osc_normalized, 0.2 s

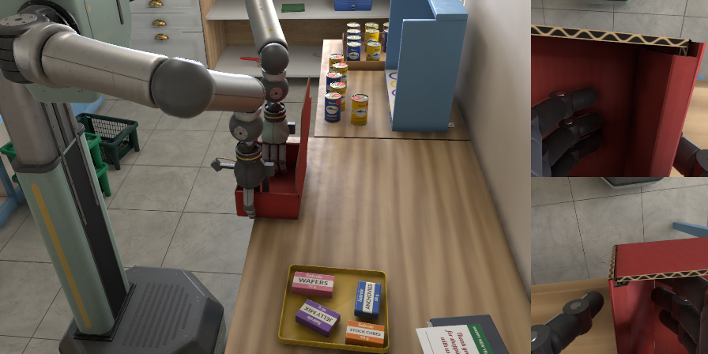R 452 -109 835, 0 0 -100, 4 100 1, 42, tips 0 -23 145, 23 35 147, 0 36 147, -23 43 146. L 487 106 818, 0 -3 -100, 3 100 -3, 34, tips 0 29 145, 23 -28 145, 0 -23 145, -23 -23 145. Base. Camera 647 -1095 1642, -13 80 -58, 99 12 -5

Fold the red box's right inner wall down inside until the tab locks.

[0.000, 0.003, 0.000, 0.000, 0.000, 0.000, 0.42, 0.000, 0.017, 0.000, 0.000, 0.000, 0.000, 0.000, 0.000, 0.000, 0.000, 0.000, 0.000, 0.000, 0.000, 0.000, 0.000, 0.000, 0.000, 0.51, 0.000, 0.000, 0.000, 0.000, 0.000, 0.000, 0.000, 0.000, 0.000, 0.000, 0.000, 0.000, 0.000, 0.000, 0.000]
